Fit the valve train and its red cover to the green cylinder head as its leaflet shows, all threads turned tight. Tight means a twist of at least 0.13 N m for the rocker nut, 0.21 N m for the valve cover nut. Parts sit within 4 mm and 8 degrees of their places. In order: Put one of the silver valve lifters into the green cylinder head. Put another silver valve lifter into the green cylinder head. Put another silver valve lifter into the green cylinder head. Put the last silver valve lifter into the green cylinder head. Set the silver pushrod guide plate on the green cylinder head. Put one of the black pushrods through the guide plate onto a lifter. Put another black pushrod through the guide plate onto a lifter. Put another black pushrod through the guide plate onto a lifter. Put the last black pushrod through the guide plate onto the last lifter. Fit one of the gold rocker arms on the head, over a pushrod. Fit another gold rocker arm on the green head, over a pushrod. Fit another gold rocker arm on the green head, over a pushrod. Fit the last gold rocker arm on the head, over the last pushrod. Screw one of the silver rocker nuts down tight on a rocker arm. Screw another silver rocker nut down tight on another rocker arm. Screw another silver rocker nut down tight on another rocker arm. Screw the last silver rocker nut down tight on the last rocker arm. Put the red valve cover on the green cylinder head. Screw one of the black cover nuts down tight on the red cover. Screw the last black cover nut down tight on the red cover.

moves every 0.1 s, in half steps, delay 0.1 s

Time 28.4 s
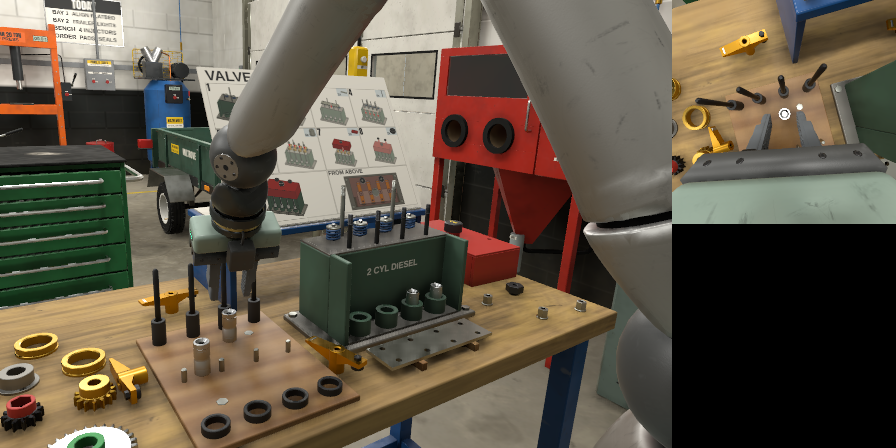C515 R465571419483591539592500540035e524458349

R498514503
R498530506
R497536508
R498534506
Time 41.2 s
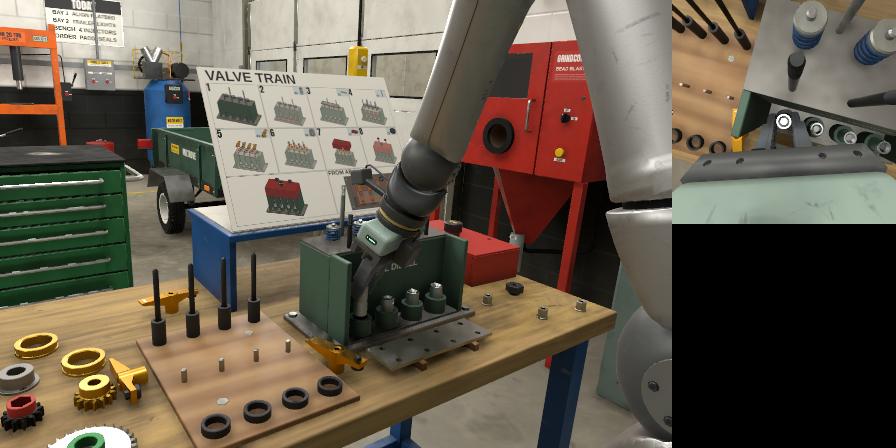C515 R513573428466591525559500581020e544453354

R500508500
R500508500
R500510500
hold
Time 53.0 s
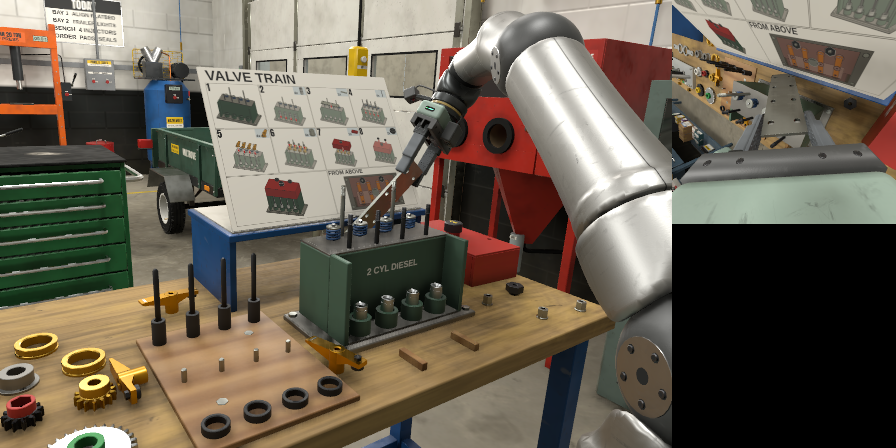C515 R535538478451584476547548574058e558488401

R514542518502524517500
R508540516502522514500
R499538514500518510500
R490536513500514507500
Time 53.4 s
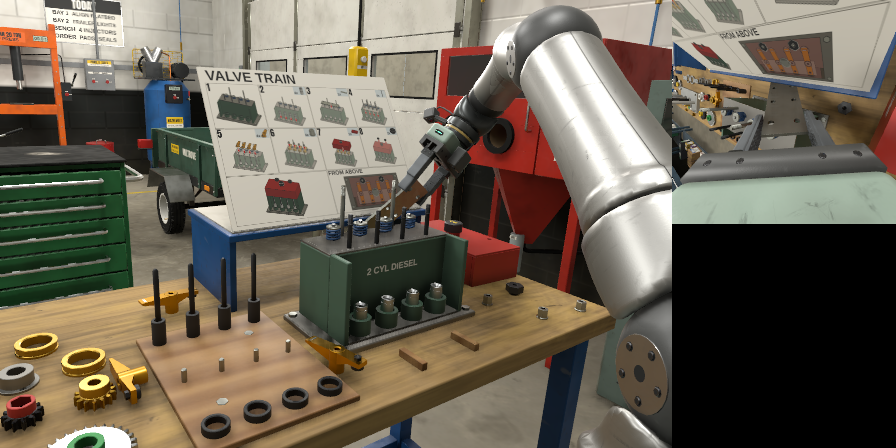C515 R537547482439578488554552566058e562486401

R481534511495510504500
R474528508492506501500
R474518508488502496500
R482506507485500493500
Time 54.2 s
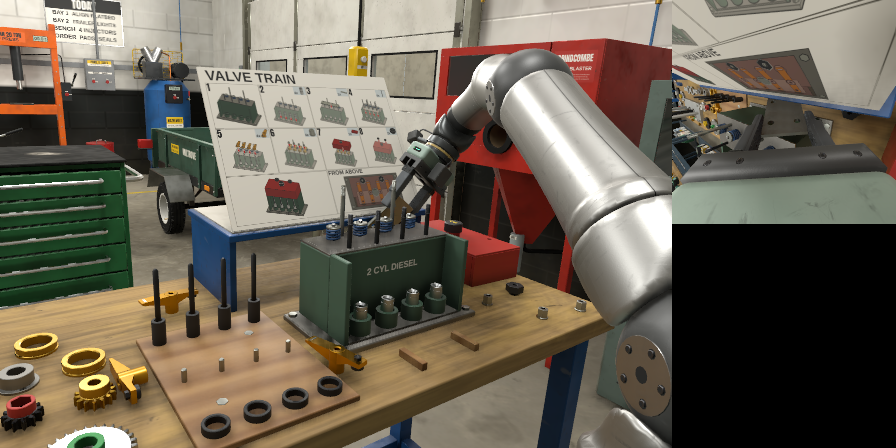C515 R531555485444580480560556556058e559498407

R496488492499488489500
R496488489500486490500
R498490486500486493500
R498492486500488493500
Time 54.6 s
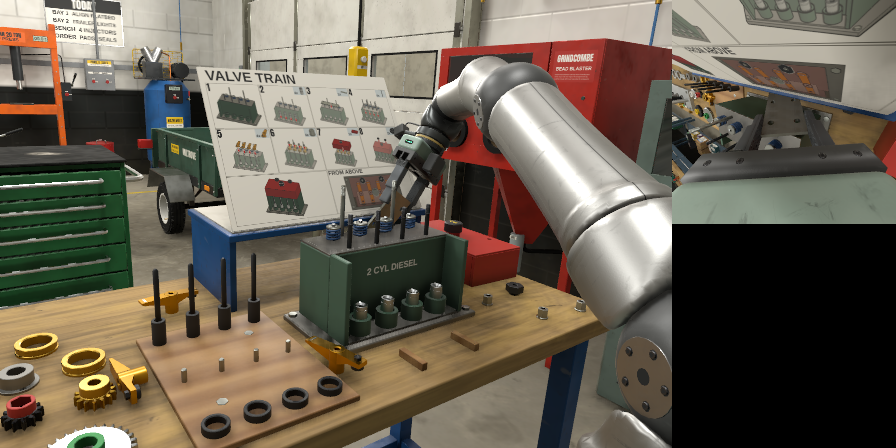C515 R530553483455585473560551562058e556501409

R499490492501490496500
R497492498498492499500
R498494499
hold
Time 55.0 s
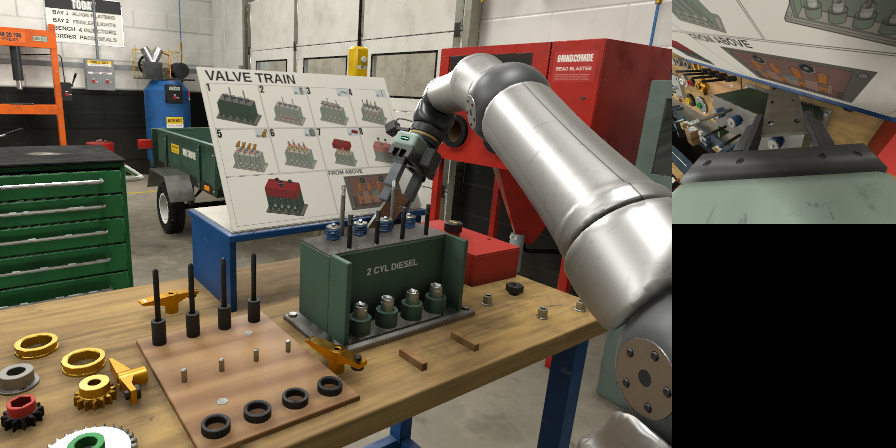C515 R530551481461587470557548566058e554502409

hold
hold
R500498503502508507500
R502498507504516511500
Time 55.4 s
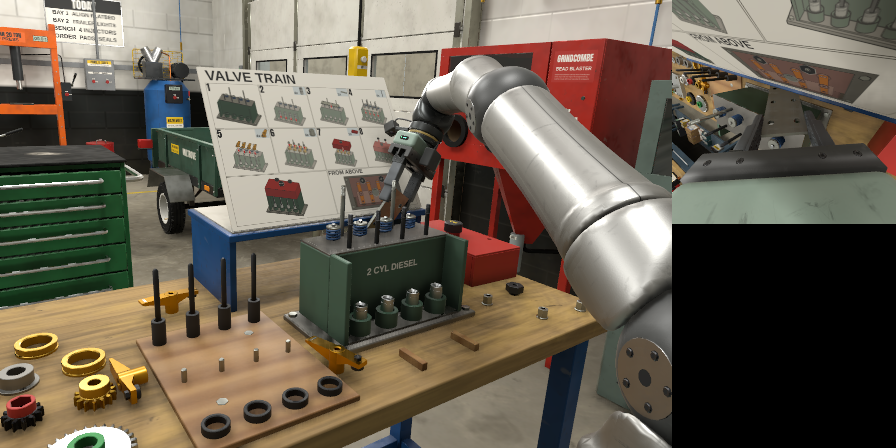C515 R530551482461587469557549566058e554502409

R509498504502524514500
R514504505499530517500
R523508503495534519500
R527510501489534517500
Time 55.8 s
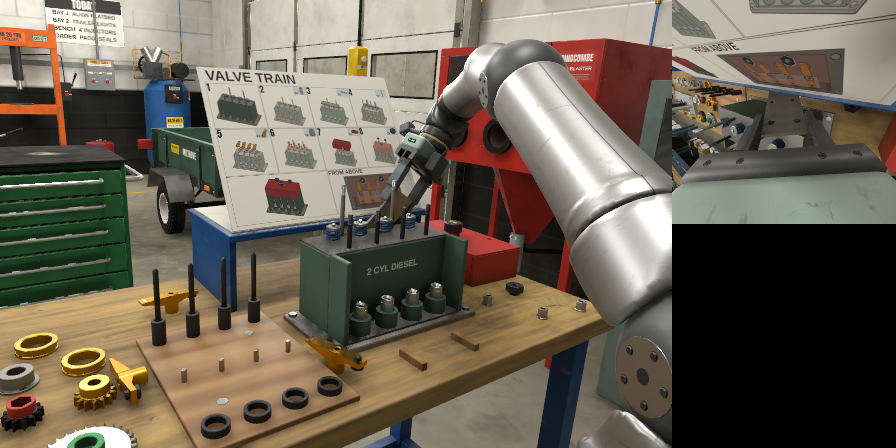C515 R531552483448583479563553557058e557494405

R528514499487534517500e520486493
R527514501487534517500e519490495
R527514501484534518500
R526514502485534519500
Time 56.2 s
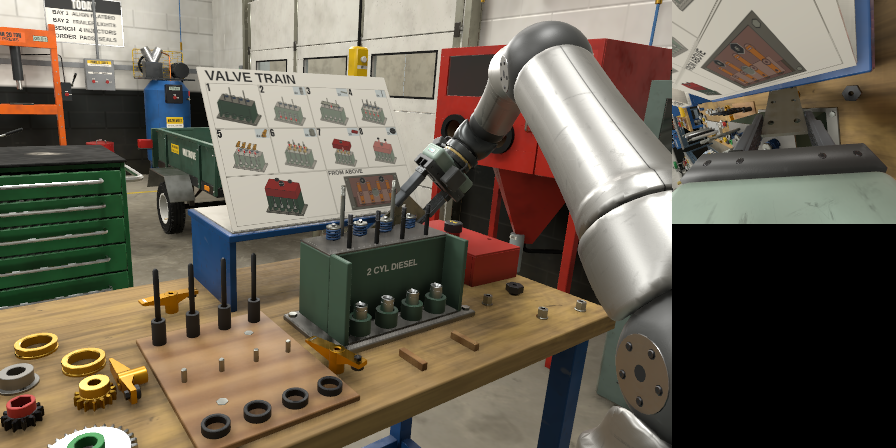C515 R537556483434574489567566534058e562490403

R523514503487534520500
R520514503489532521500
R521514506489532521500
R521514506490532523500
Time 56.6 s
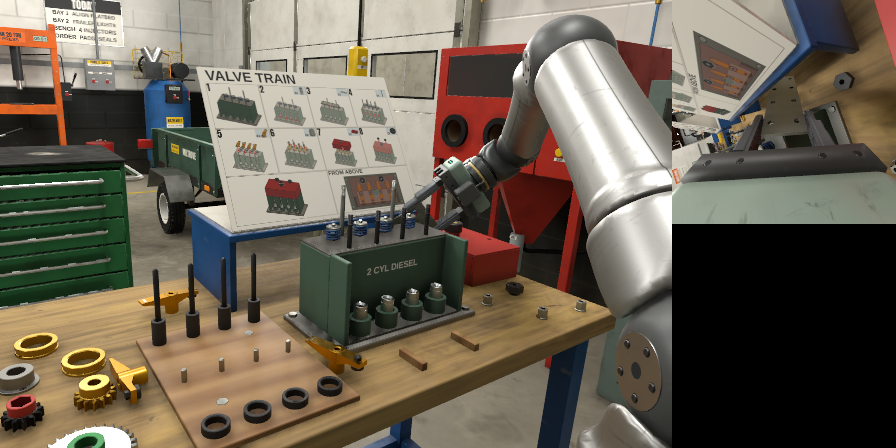C515 R542559484422563501562578509058e568488402

R518514506492532524500
R515516507492532524500
R511516509493532525500
R510516510496532525500
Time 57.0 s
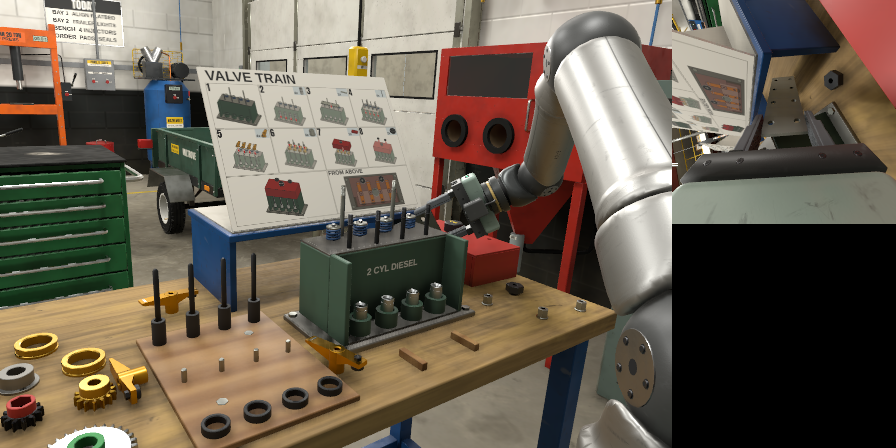C515 R546563486415549518548587488058e574487401

R507518513496532525500
R504518518496532525500
R497520523497528523500
R492518527497522520500
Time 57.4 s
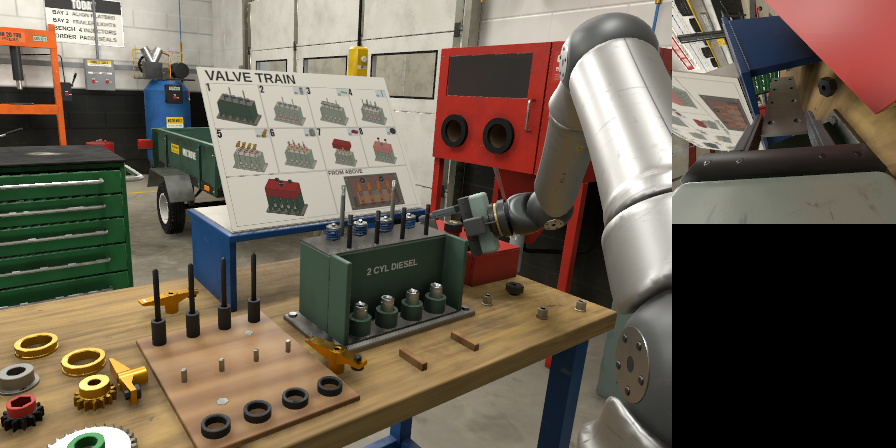C515 R547568489415534539526593475058e578488400

R485514529498516516500
R484508528497510510500
R488504516498504506500
hold
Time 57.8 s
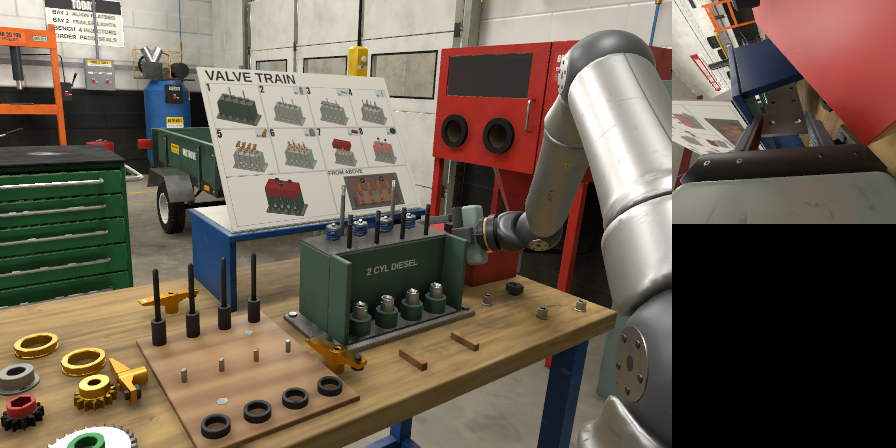C515 R545571495417527550512594470058e579492403

hold
R501498498503500502500
hold
R494498501503498502500
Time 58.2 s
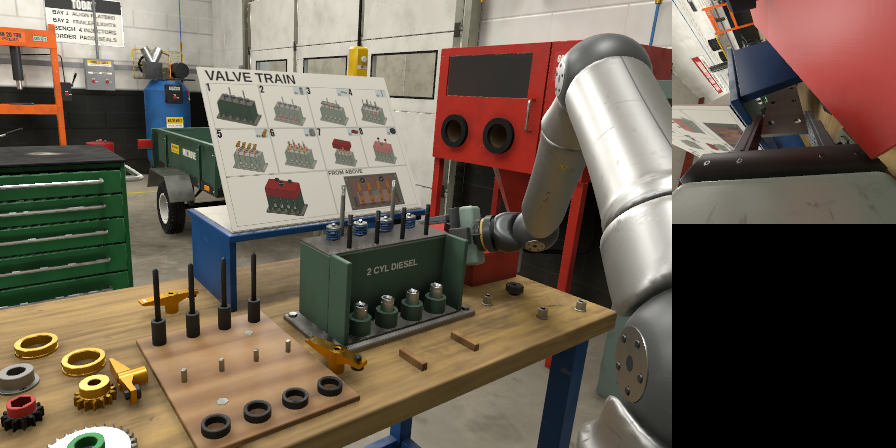C515 R544572496418526550512594469058e579493403

R485500506506496502500
R479502504506492502500
R484500495506488499500
R487496490507488500500
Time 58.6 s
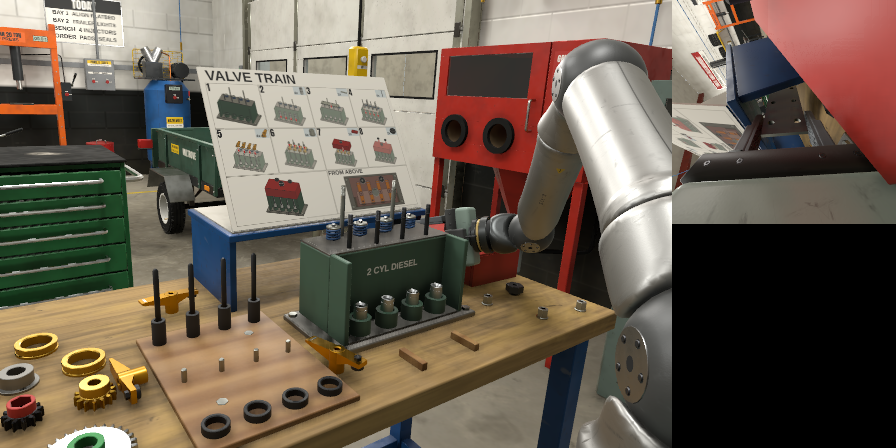C515 R542572497416525548513595472058e578495405

R489496489507488500500
R489500489506486499500
R490498487508486499500
R491498488508486499500
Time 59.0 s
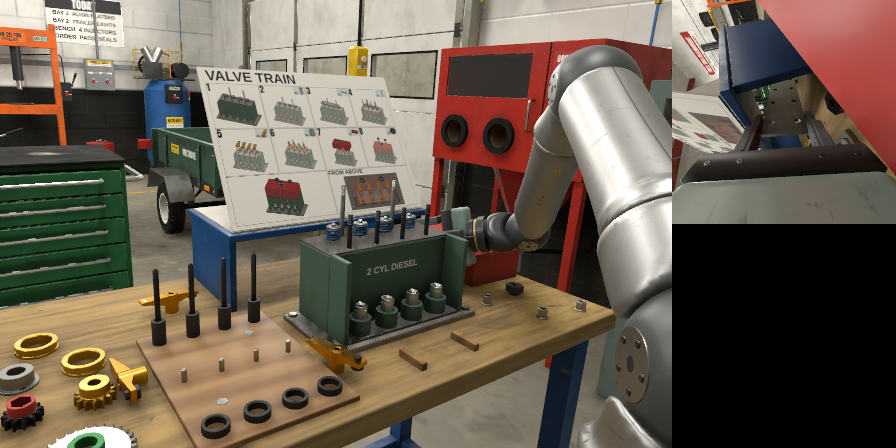C515 R539572494412526540518596477058e578496405

R490498487507486498500
R489496489507486498500
R491496488507486500500
R493496490504484501500
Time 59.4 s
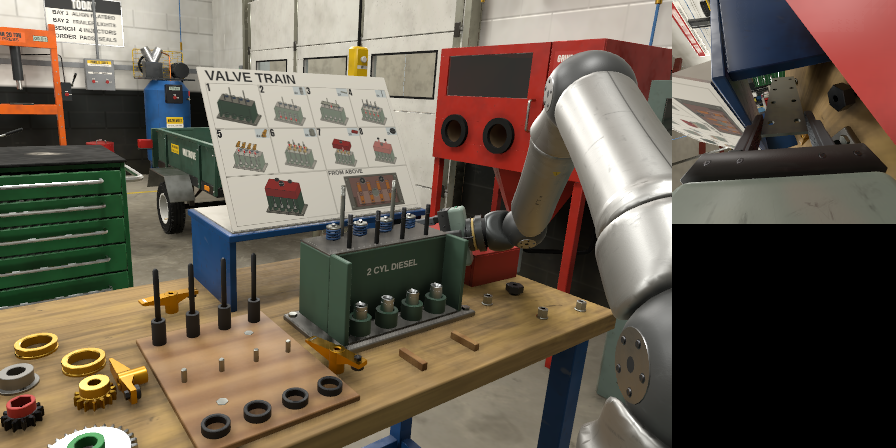C515 R536572492409527531523596484058e577497406

R492496491504484501500
R491496488503486500500
R493496490502486501500
R493492490502484501500
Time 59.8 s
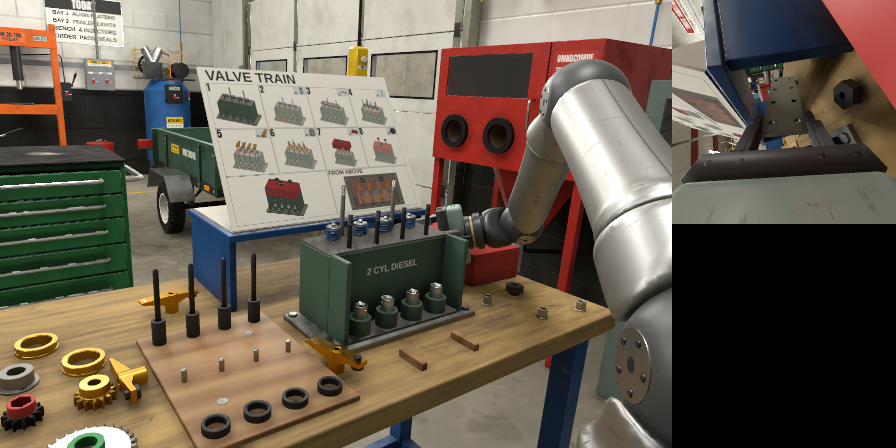C515 R535572489406528520526596489058e576500407

R493494490500484500500
R493494490500484500500
R493494490500484500500
R493490490501484498500
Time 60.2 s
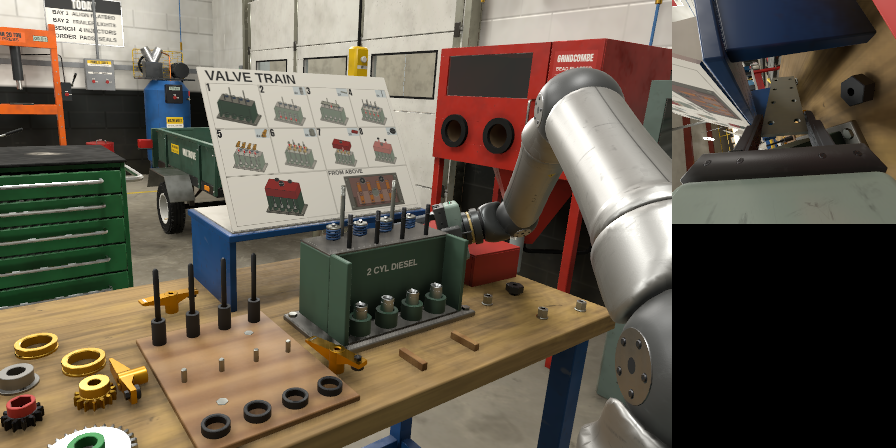C515 R533571487405530508529595492058e575503409

R493488490500484497500
R493488492499484494500
R492486494499482494500
R490484493500482493500
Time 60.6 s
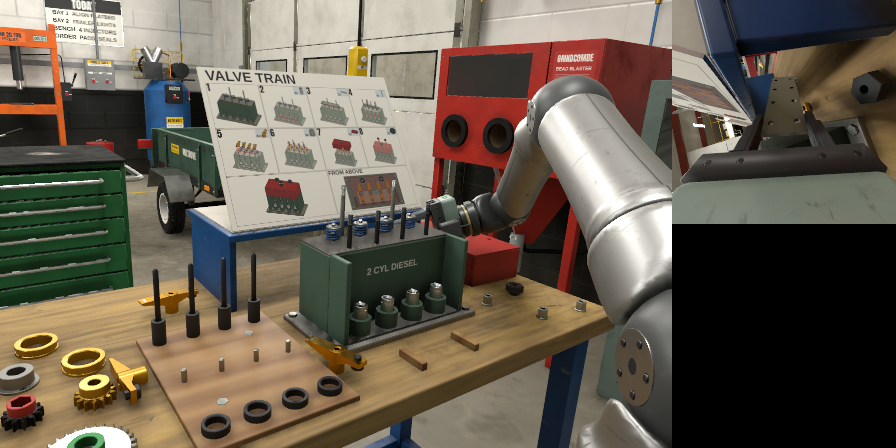C515 R532570485406535495535594496058e573504410

R492484494502482491500
R490478493500480490500
R489478491500482487500
R487478490500482487500
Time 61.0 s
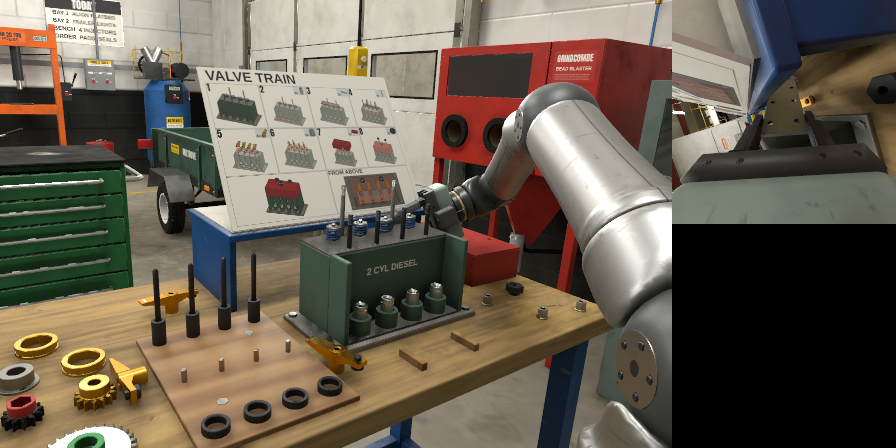C515 R530566483412543481543590501058e570507411

R484476491501482488500
R484480491503482487500
R484478491504480485500
R486480495501482488500
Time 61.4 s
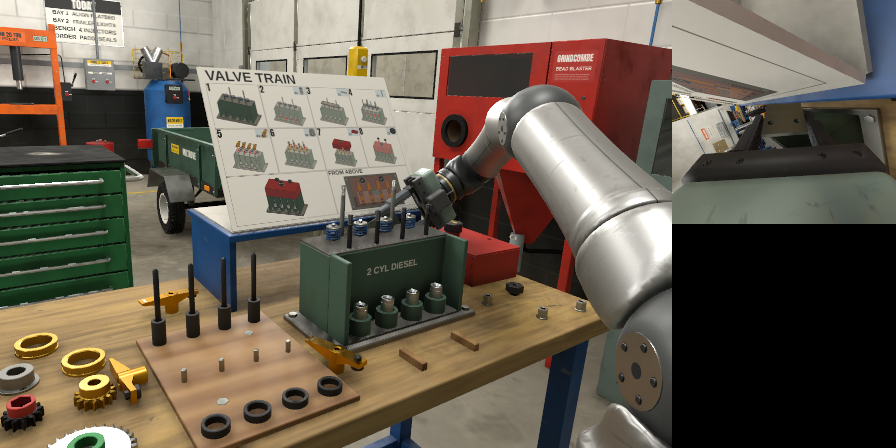C515 R527562481421554470554584509058e565507411

R487484500500486493500
R492488504500492497500
R496494502500498500500
hold
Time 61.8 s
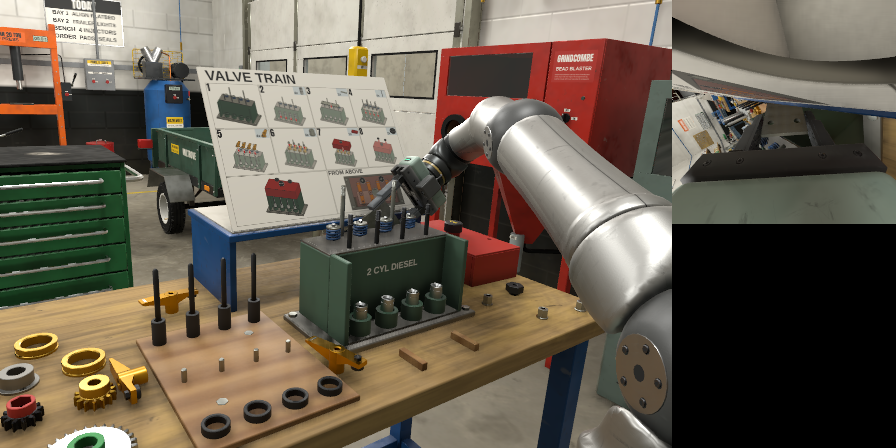C515 R524559481430561462560579517058e562513413

R501496498
hold
R498496496500498500500
R490492490504496495500
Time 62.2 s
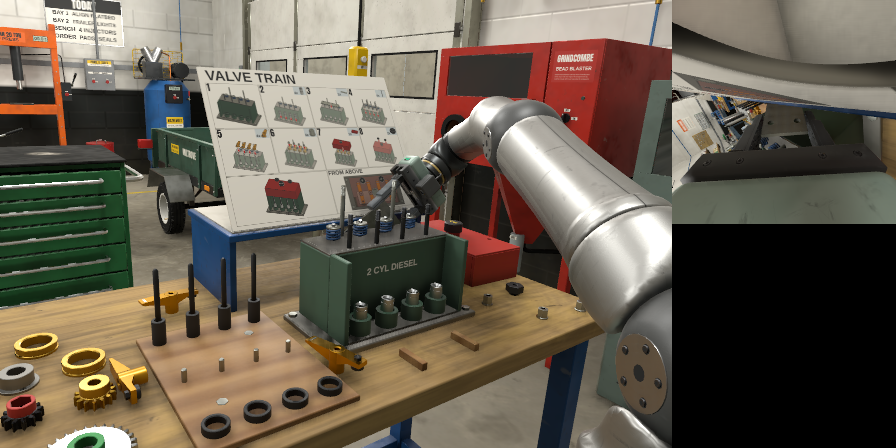C515 R524558481431561462560578517058e562512413

R487490485506494492500
R488486483506492492500
R490488487505494494500
R489488494504496495500
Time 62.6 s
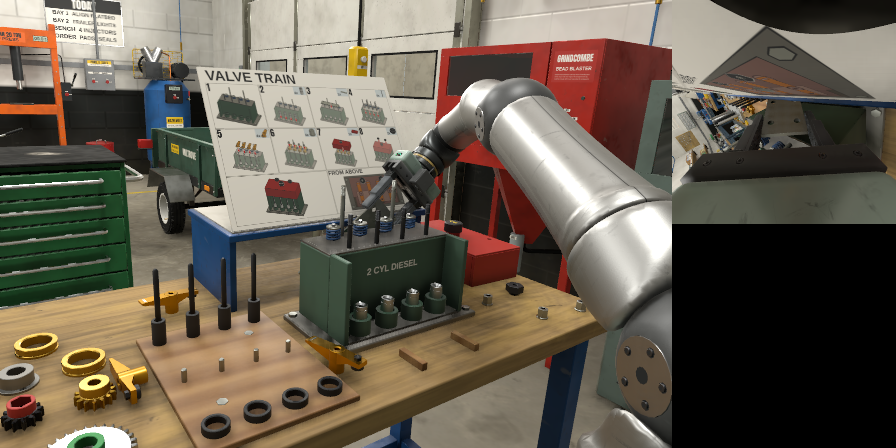C515 R521557478437568462564573523058e558506411

R496490499
R499494502
hold
hold
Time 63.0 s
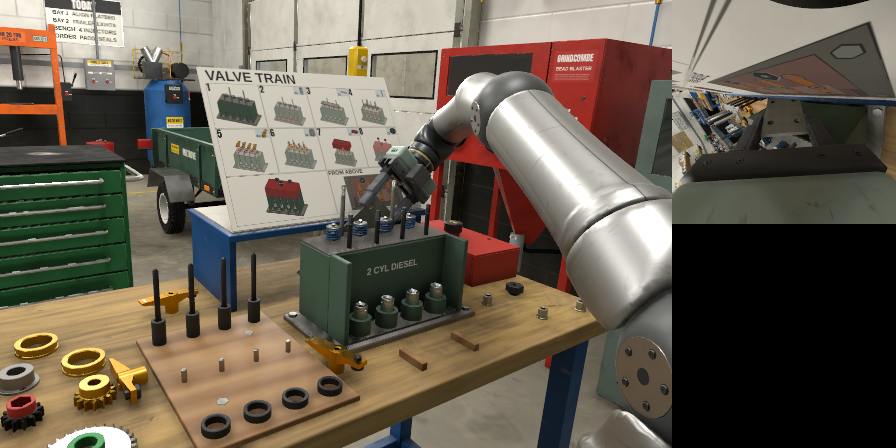C515 R520555477439570462566571525058e556504410

hold
R507486500512494501500
R515472504524490501500e490458480
R522458501532484501500e492448474
R524452498532478501500
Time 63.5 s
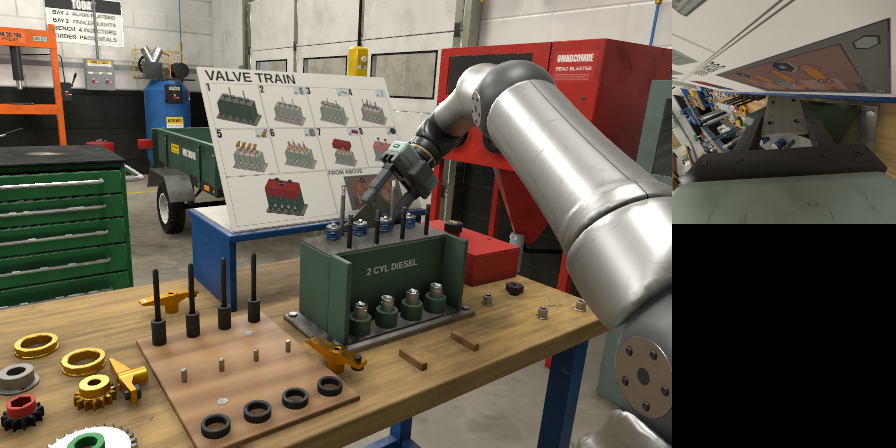C515 R522553478441573466565568534058e555499408

R528440493530474500500
R527430491528472499500
R528416483527464501500
R530408477527458501500
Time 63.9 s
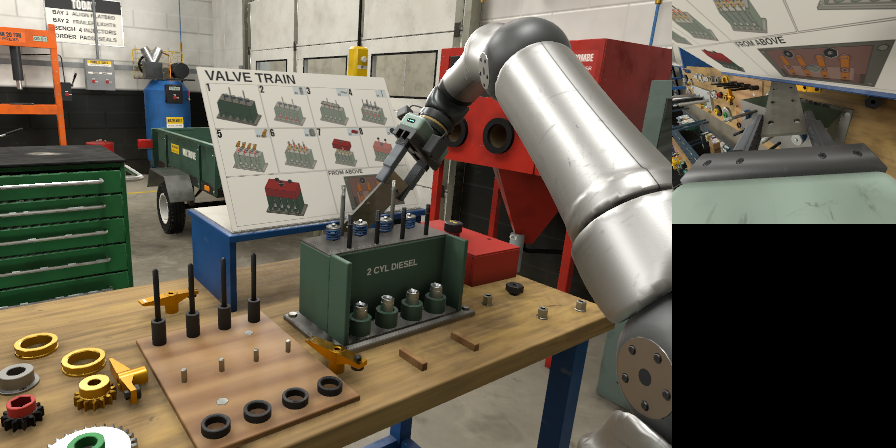C515 R528540477447581474556556561058e555488402

R525412474524460501500
R521424473520464503500
R515442474515470504500
R511454473511474506500
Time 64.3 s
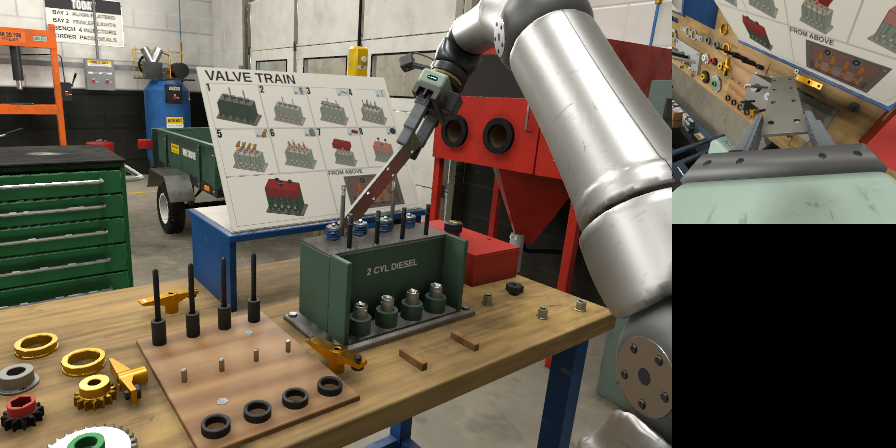C515 R533522471455586475533542584058e557480396

R506462472508476506500
R505466471508478506500
R503472467508478506500
R501476463505478506500
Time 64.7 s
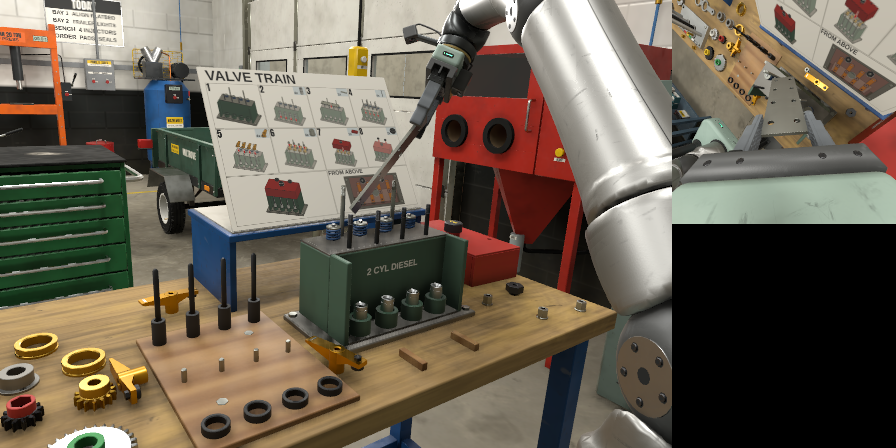C515 R535514465457586473515536592058e558475391

R499482462504478505500
R499488459505478506500
R498494456505478506500
R499500452504478505500
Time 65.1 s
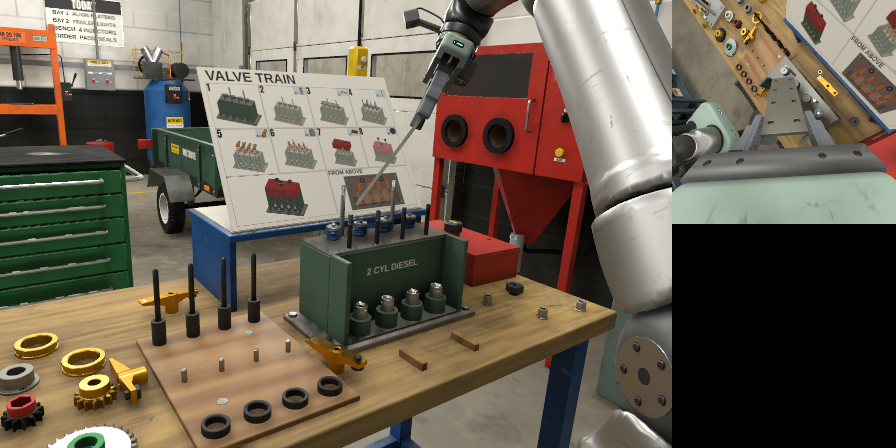C515 R535510456459586470498532595058e558468384

R500508454504480505500
R500514457505480504500
R502520461505482504500
R504526462505484504500
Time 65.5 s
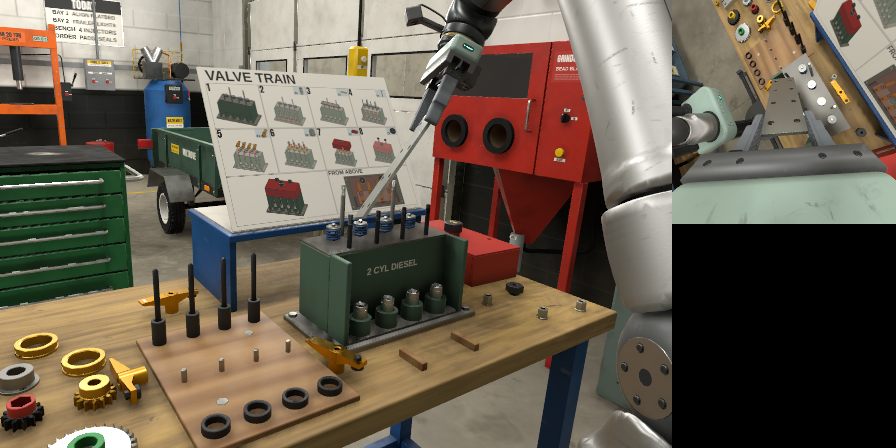C515 R535512446462587467481528594058e558461375

R505534464506486502500
R506542462508484503500
R508558456509482504500
R513574450514480505500
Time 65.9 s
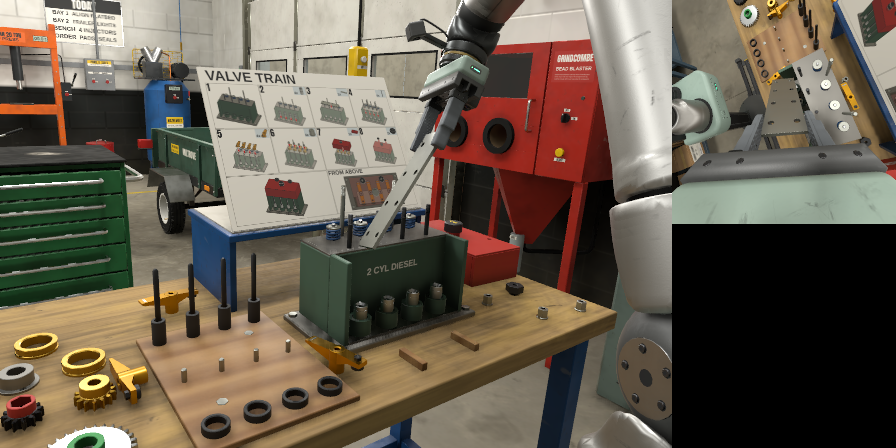C515 R536521438465588468469522593058e558456367

R516584447514480508500
R516586447514480508500e500488470
R515584451511480509500e499492479
R512578454511482509500e504494488
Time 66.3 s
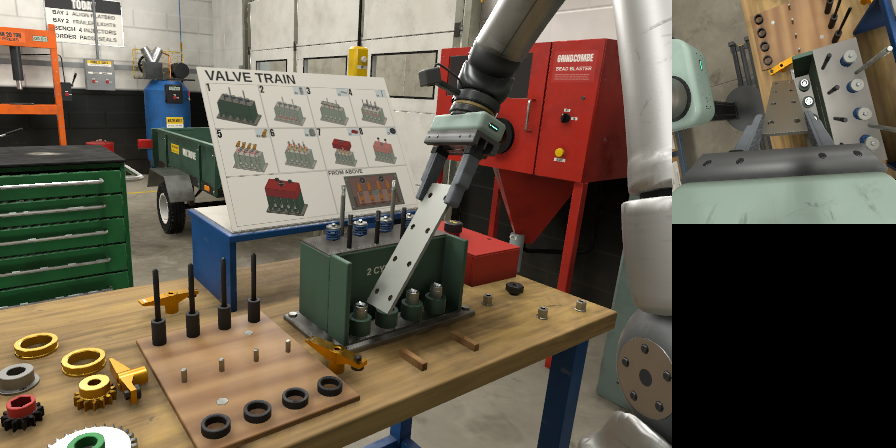C515 R539540426465590473455509589057e559452359

R512562464510486507500e508496493
R511544476506490505500
R520536497505494496500
R531538516510498487500
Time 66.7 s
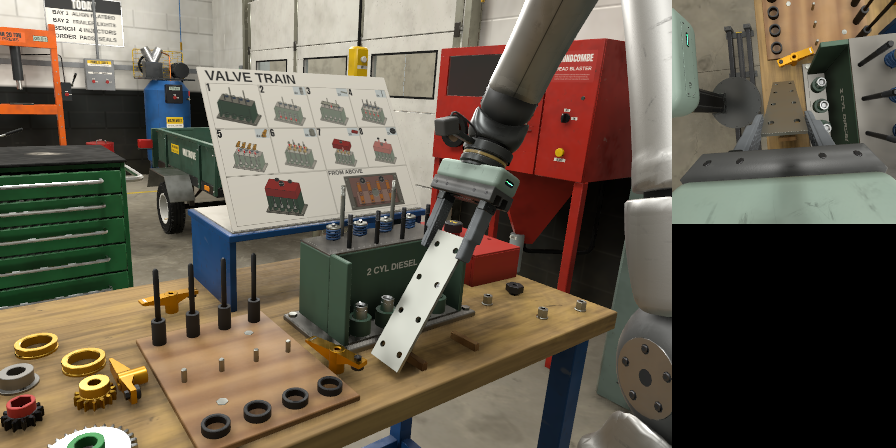C515 R541554418464590476445500584058e560452357

R541550529514500478500
R546566532519500472500
R546574532520500470500
R542576527521500469500
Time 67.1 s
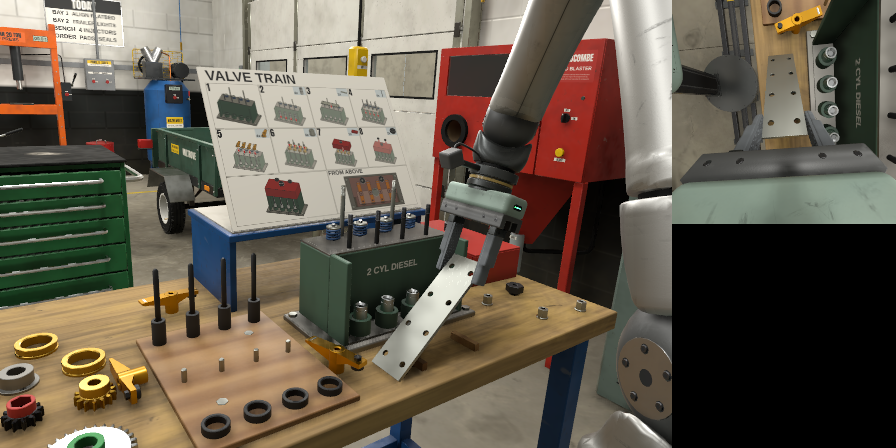C515 R550565424476596484444500583057e559453361

R535574524521500469500
R525568517517500475500
R519560512509500484500
R512550507
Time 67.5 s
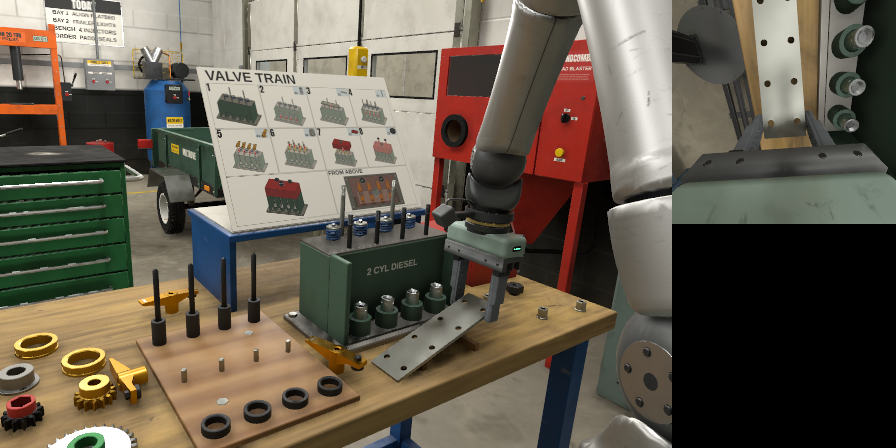C515 R557582429496600498444500583058e555457368

R506536505
R505526504
R502514501502500497500
R502504501
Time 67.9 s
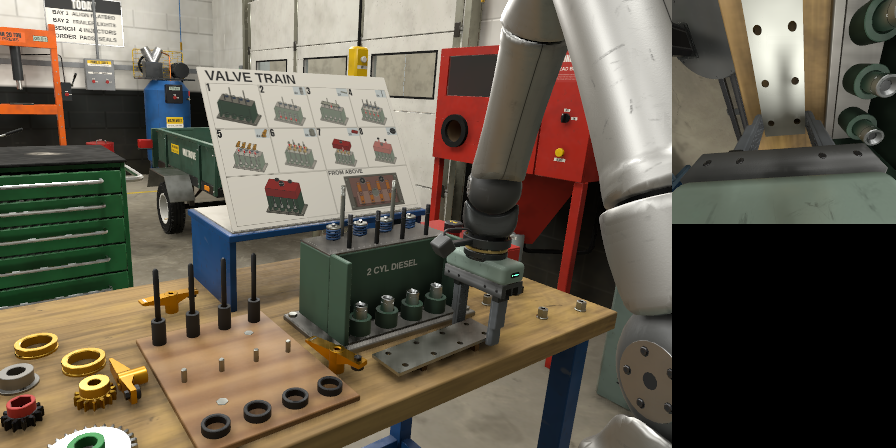C515 R559590430498600499444500583057e555461374

hold
hold
R500502500500500500514
hold
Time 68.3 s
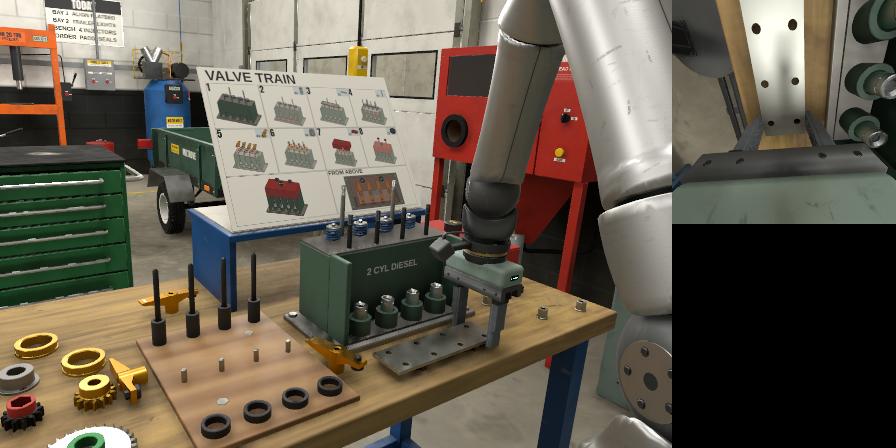C515 R559591430500600500444500583058e554461374

hold
hold
R494490495
R483472487
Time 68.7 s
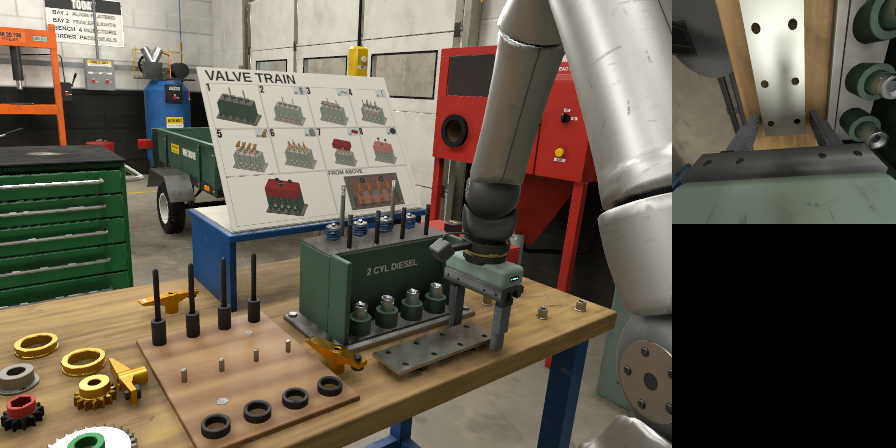C515 R559591430500600500444500583072e554461374

R462460474
R439456461
R434460457
R445470463
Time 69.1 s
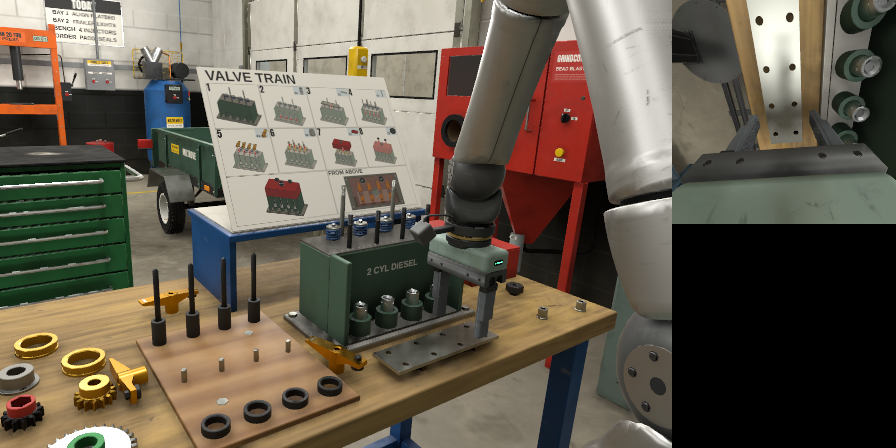C515 R549582423500600500444500583072e552456365

R465482476
R484492491
R497498498
hold
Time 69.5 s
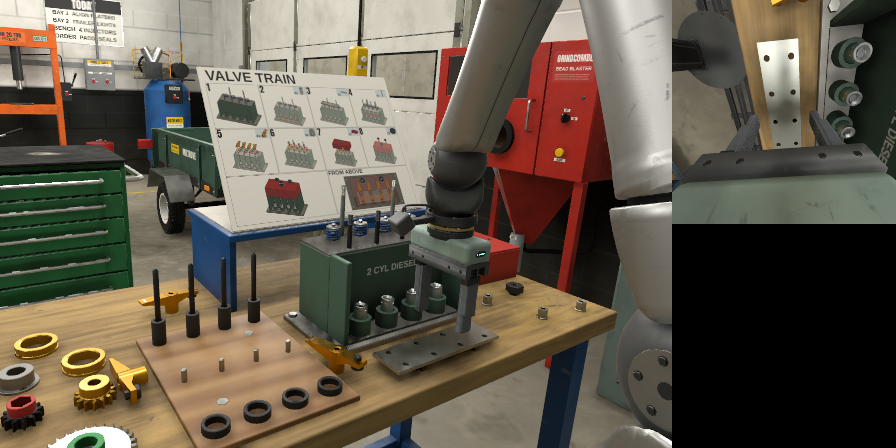C515 R542579419500600500444500583072e550453358

hold
R500516500
R500530500
R500536500
R498534499
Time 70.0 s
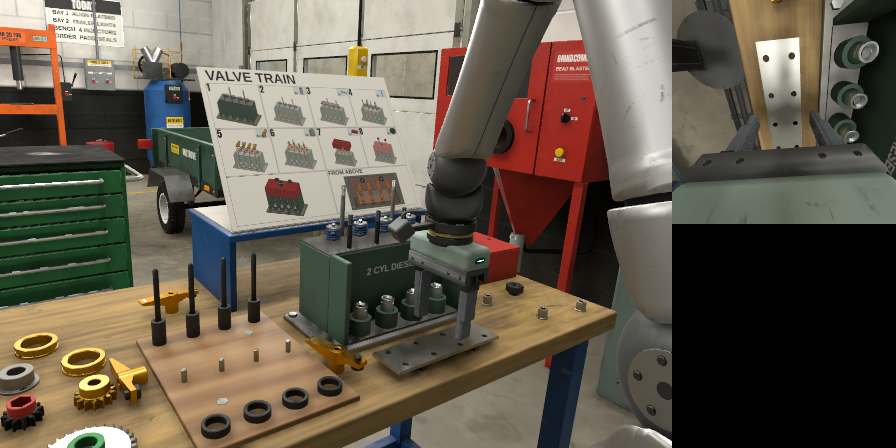C515 R542582419500600500444500583072e550454361

R498532499
R500528500
R502516501
R500504500
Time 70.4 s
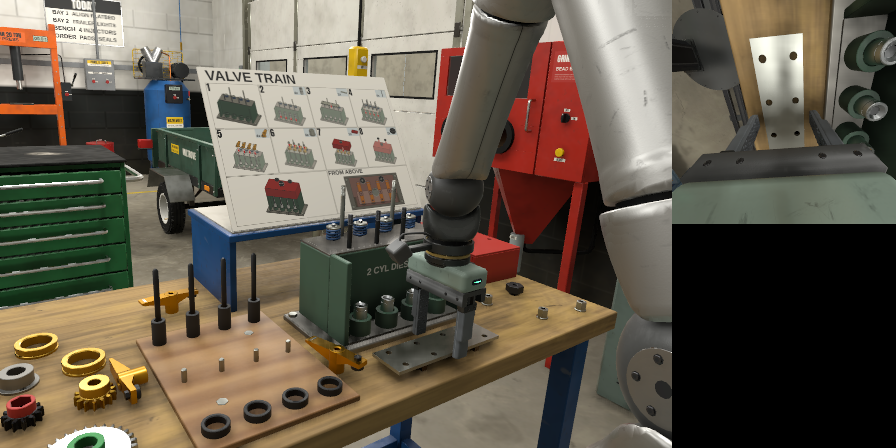C515 R542589418500600500444500583072e548457366

hold
R500500500500500500460
R500500500500500500460
R500500500500500500460
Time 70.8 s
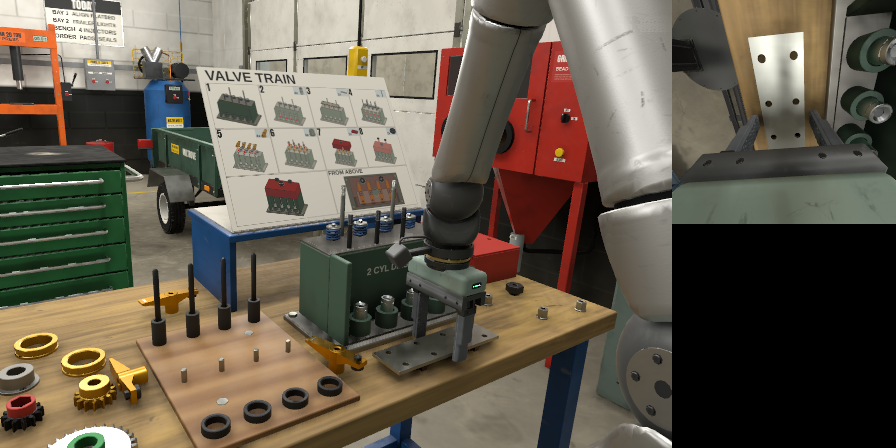C515 R542590418500600500444500583061e548457366

R500500500500500500490
R500496500500500500490
R500478500500500500490
R499454502e501482466
R497434508
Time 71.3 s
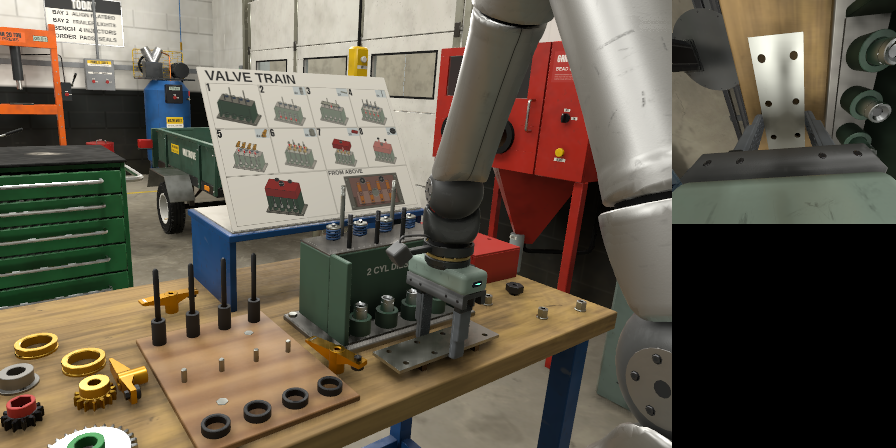C515 R542588418500600500444500583058e548457365

R491418511
R492408514
R489404517
R489404521
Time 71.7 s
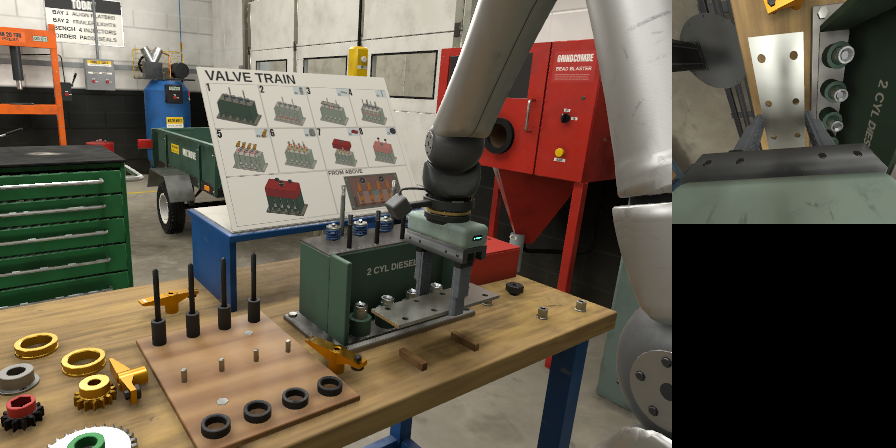C515 R541571420500600500444500583058e551451354

R486406522
R483410529
R475416539
R466432554
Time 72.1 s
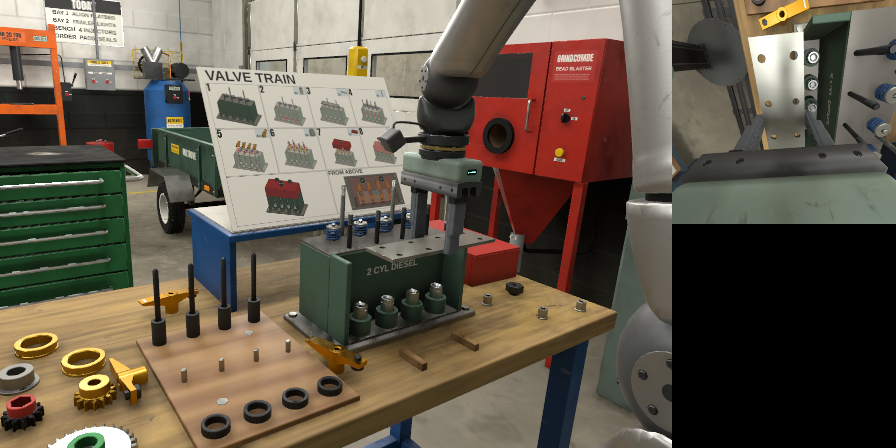C515 R538550426500600500444500583058e553449348

R460450565
R461470564
R468484551
R484506528
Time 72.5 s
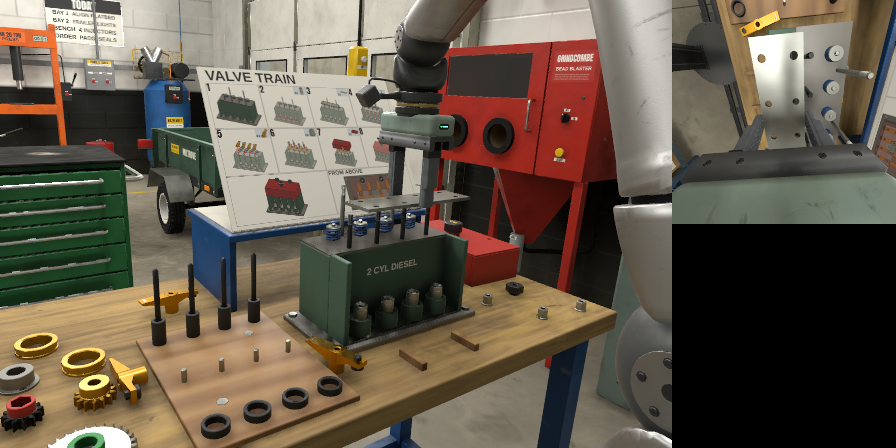C515 R530539439500600499444500583058e549452355

R496522509
R500518500
hold
hold
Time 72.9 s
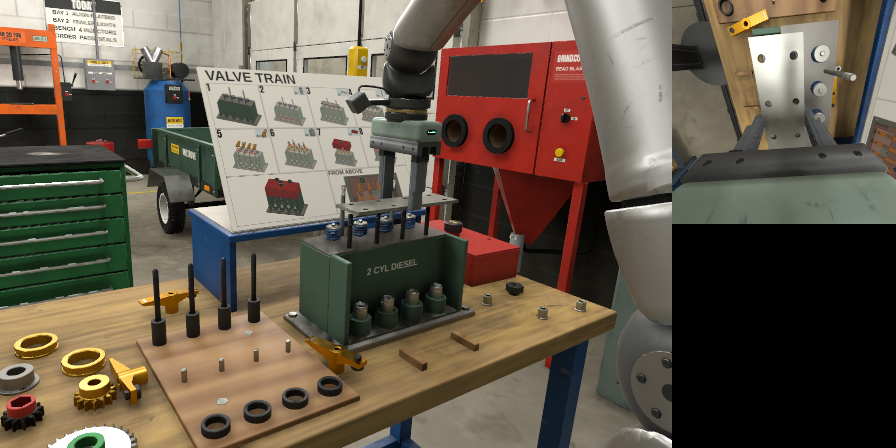C515 R527542443500600500444500583058e547454359

hold
R501498498
R501502498501500498500
R503506500
R500506500
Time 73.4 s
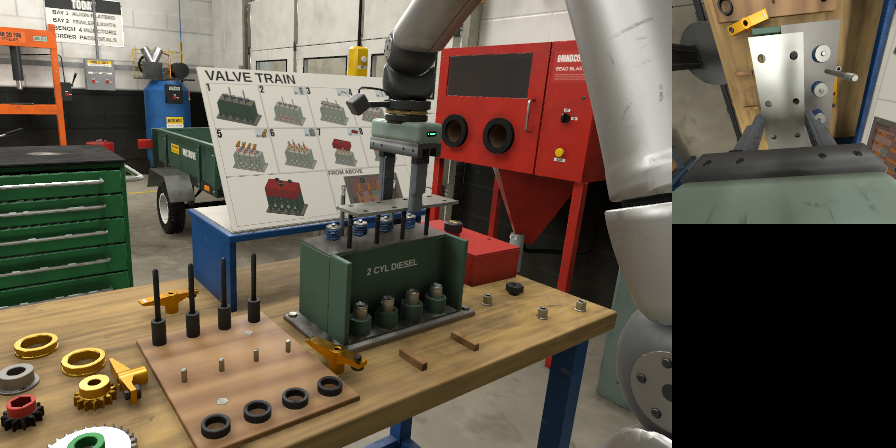C515 R528543442500600500444500583058e547454359

R500506500
R500506500
R500506500
R500506500
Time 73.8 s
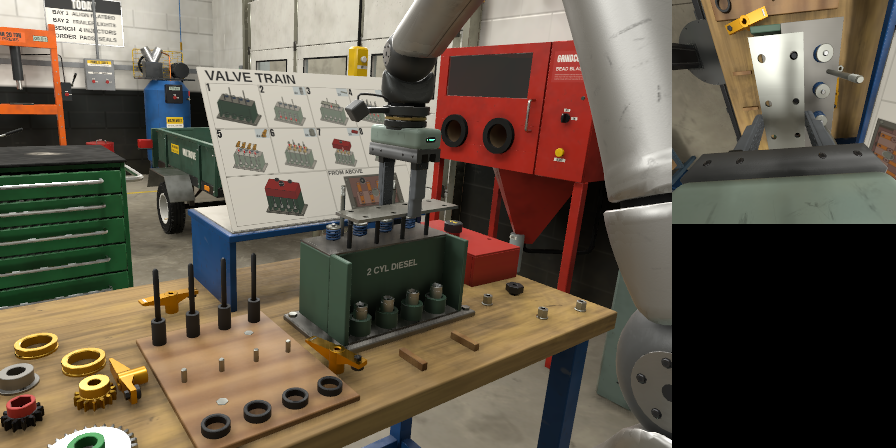C515 R528545442500600500444500583058e547454360

hold
R501500498
hold
hold
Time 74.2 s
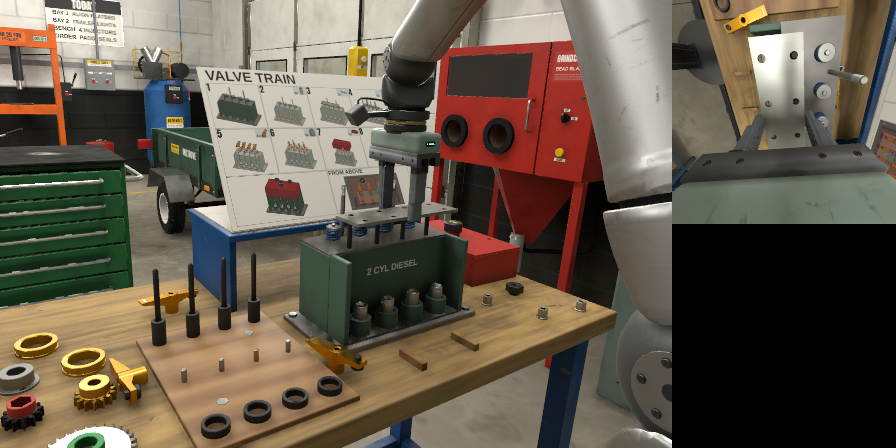C515 R528546442500600500444500583058e547454360

R500510500
R500522500
R500528500
R500526500
